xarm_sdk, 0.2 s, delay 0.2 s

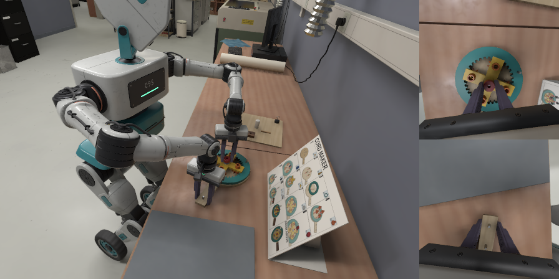R 449 -94 15, 0 0 -100, -100 1 0, 42. L 451 119 62, 0 0 -100, 88 48 0, 31. Base. Camera 690 -639 730, -32 74 -59, 89 45 8
right.set_servo_cartesian([449.4, -93.7, 15.3, 179.9, 0.1, -90.4])
right.set_gripper_position(278)
left.set_servo_cartesian([451.1, 119.0, 61.6, -180.0, 0.1, 118.7])
left.set_gripper_position(204)
base.move(0.0, 0.0, 0.0)

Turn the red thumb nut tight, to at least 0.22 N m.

right.set_servo_cartesian([449.4, -93.9, 15.3, 179.9, 0.1, -90.2])
right.set_gripper_position(212)
left.set_servo_cartesian([451.0, 119.0, 56.6, -180.0, 0.1, 68.4])
left.set_gripper_position(174)
base.move(0.1, 0.0, 0.0)
